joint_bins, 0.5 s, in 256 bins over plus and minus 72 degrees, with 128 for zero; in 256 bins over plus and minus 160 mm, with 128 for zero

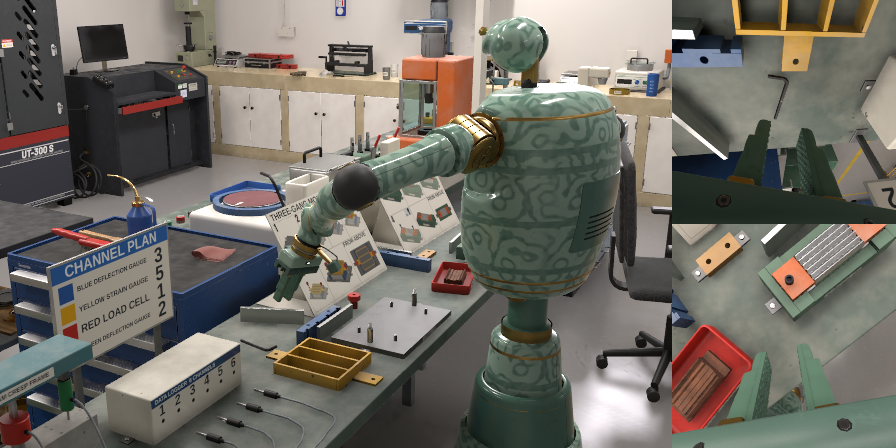R joints 24 77 -62 136 48 -80 -75, 325 -334 946, 42 -9 -90, -20 -98 0, 26. L joints 31 84 -60 114 61 -67 70, 373 485 944, 33 25 -91, -11 97 22, 26. Torso joints 436. Base. Camera -962 1676 1669, 67 -69 -29, -72 -70 -1

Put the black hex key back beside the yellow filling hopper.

done
